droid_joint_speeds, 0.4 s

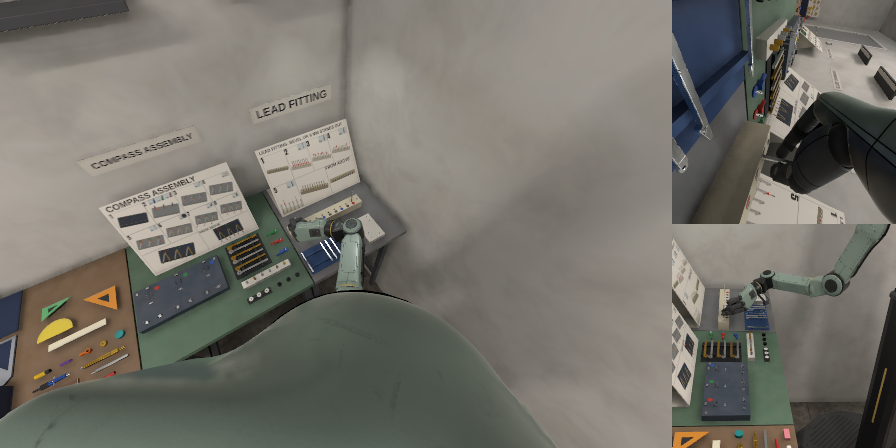R joints -8 15 68 75 -77 -160, 591 306 869, 59 67 -45, -70 70 13, 1, tips 19 42 148, 21 70 150, 8 53 88, -13 48 80. Torso joints 721. Base. Head 14 56. Camera 99 18 1689, 54 14 -83, 25 -97 0

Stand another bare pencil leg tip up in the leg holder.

[-0.11, 0.13, 0.21, -0.52, -0.20, 0.85, 0.99, 0.000, 0.000, 0.000, 0.000, 0.000, 0.000, 0.000, 0.000, 0.003, 0.000, 0.000, 0.000, 0.000, 0.000, 0.000, 0.000, 0.00, 0.00]
